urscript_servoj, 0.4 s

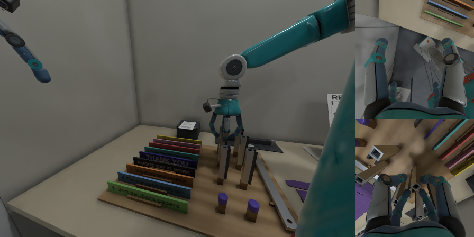R joints 44 106 -64 126 92 -64 96, 300 -462 136, -2 0 -100, 47 -88 -1, 38, tips 0 -29 123, 22 0 123, 0 22 123, -22 0 123. L joints 100 27 -65 87 -79 99 -8, 419 6 325, 0 0 -100, 0 -100 0, 126, tips 0 73 123, 73 0 123, 0 -73 123, -73 0 123. Torso joints 460. Base. Head -46 17. Camera 142 -67 318, 66 -68 -30, -72 -70 0
servoj([0.7735, 1.8437, -1.1242, 2.1986, 1.6005, -1.1165, 1.6730]) # right
rq_move(179) # right
set_thumb([0.000, -0.029, 0.123]) # right
set_index([0.022, 0.000, 0.123]) # right
set_middle([0.000, 0.022, 0.123]) # right
set_ring([-0.022, 0.000, 0.123]) # right
servoj([1.7479, 0.4742, -1.1388, 1.5177, -1.3766, 1.7365, -0.1376]) # left
rq_move(0) # left
set_thumb([0.000, 0.073, 0.123]) # left
set_index([0.073, 0.000, 0.123]) # left
set_middle([0.000, -0.073, 0.123]) # left
set_ring([-0.073, 0.000, 0.123]) # left
set_torso([0.460])
set_base([0.000, 0.000, 0.0000])
set_head([-0.8000, 0.3019])

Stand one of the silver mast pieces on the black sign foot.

servoj([0.7583, 1.8252, -1.1337, 2.1916, 1.5740, -1.1004, 1.6833]) # right
rq_move(205) # right
set_thumb([0.000, -0.022, 0.123]) # right
set_index([0.015, 0.000, 0.123]) # right
set_middle([0.000, 0.015, 0.123]) # right
set_ring([-0.015, 0.000, 0.123]) # right
set_base([0.000, 0.000, 0.0001])
